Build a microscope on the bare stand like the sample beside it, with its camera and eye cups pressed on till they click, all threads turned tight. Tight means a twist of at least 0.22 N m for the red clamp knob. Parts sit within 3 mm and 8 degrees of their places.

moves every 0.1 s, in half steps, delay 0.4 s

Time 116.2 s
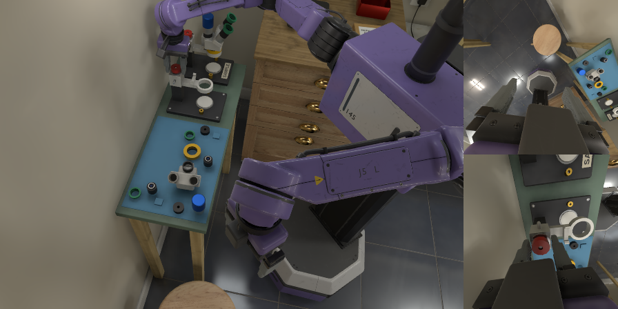C555 R464713478500600500600500491041e541657513 L517652305500600500446500584094e599595323

R500498500500354500500
R500500500500352500500
R502500500500352500500
R502500500500352500500
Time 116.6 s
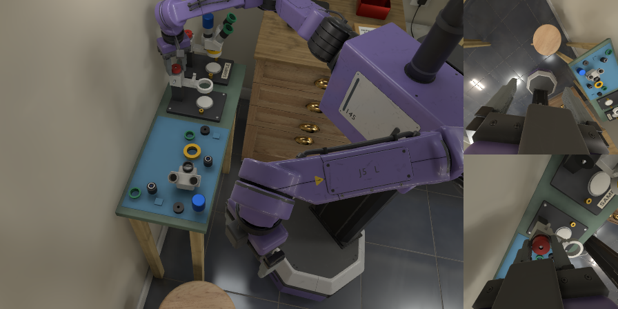C555 R464713478500600499581500558041e541657513 L517652306500600500446500584094e599595323

R500500500500352502500
R500500500500354502500
R500500500500354502500
R500498498500354500500
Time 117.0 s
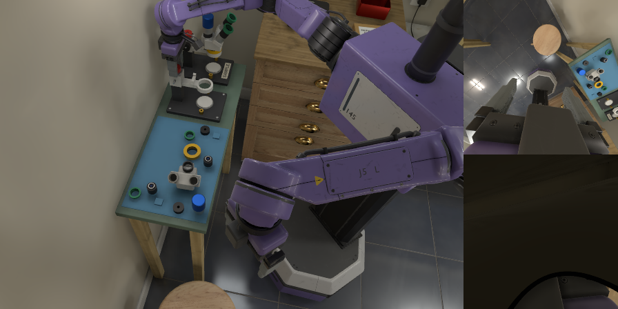C555 R464713478500600500514500599041e541659513 L517652305500600500446500584094e599595323

R500500500500352500500e500514498
R500500500500352500500
R500500500500352502500
R500500500500360502500
